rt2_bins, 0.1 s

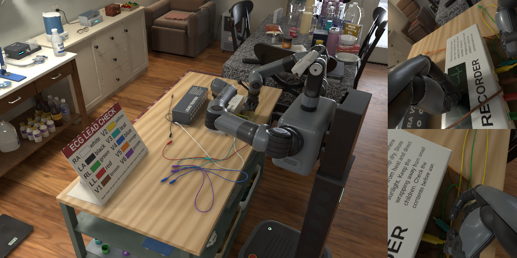R 475 -342 45, 19 46 -87, -4 -88 -47, 6, tips 17 31 107, 25 62 109, 6 44 74, -13 40 66. L 577 -229 100, -1 -1 -100, -50 87 0, 0, tips 14 -45 122, 24 -49 124, 6 -51 124, -13 -52 121. Base. Camera -229 1270 1129, 45 -69 -57, -84 -55 0

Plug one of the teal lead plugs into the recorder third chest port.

0 128 128 128 128 128 128 239 128 128 128 128 128 128 128 128 128 128 128 128 128 128 128 128 128 128 255 128 128 128 128 128 128 128 128 128 128 128 128 128 128 128
